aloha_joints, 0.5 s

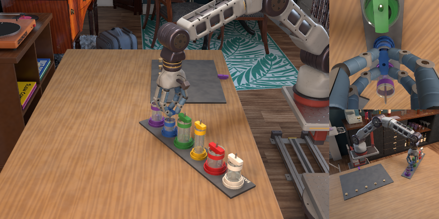R joints -31 46 61 -1 72 -2, 914 356 102, 2 -2 -100, 84 55 1, 11, tips 18 -14 146, 18 13 146, -18 13 146, -18 -14 147. Torso joints 344. Base. Camera 943 1577 772, -1 -88 -48, -100 0 1
[-0.537, 0.808, 1.069, -0.026, 1.255, -0.037, 0.09, 0.018, -0.014, 0.146, 0.018, 0.013, 0.146, -0.018, 0.013, 0.146, -0.018, -0.014, 0.147, 0.344, 0.000, 0.000, 0.000]

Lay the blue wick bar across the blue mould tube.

[-0.536, 0.816, 1.087, -0.026, 1.230, -0.036, 0.00, 0.018, -0.004, 0.142, 0.018, -0.002, 0.140, -0.018, -0.004, 0.139, -0.018, 0.003, 0.139, 0.344, 0.000, 0.000, 0.000]
